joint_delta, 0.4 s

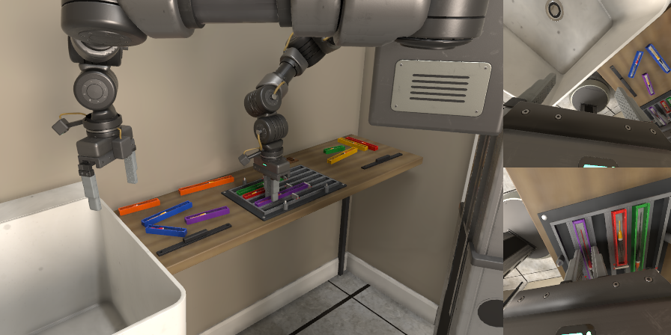R joints 64 35 -109 97 -58 -25 -88, 410 -258 25, -1 -1 -100, 83 -55 0, 17. L joints 92 15 -112 71 -70 9 147, 608 177 225, 0 0 -100, 0 -100 0, 110. Torso joints 845. Base. Camera 100 782 597, 31 -86 -41, -94 -33 -2

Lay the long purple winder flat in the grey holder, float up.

R497504500501508498493515 B500500500
